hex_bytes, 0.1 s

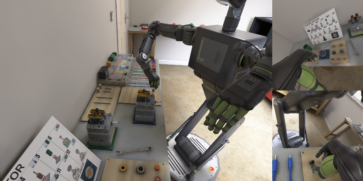R 139 612 950, 2 100 -2, 74 -3 -67, 13, tips 15 27 124, 15 66 125, 6 44 74, -10 40 66, -21 39 59. L 259 312 330, 0 100 0, 90 0 43, 96, tips 15 12 123, 21 -106 124, 4 -106 125, -13 -107 122, -28 -104 102. Base. Camera 652, 1 56 83, 100 -2 0

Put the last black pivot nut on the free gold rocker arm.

7FE8018358037FE7F6DC6800800800800800800800800800800800800800800800800800800800800800000800800800800800800800800800800800800800800800800800800
